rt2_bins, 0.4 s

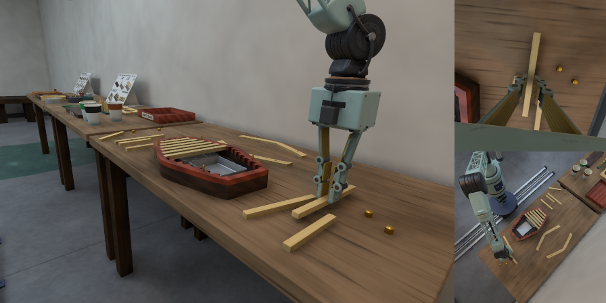R 847 -475 44, 0 0 -100, -5 -100 0, 17. Camera 273 -741 307, 64 71 -29, 75 -66 4

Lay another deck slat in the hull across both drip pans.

0 117 174 174 128 128 128 255
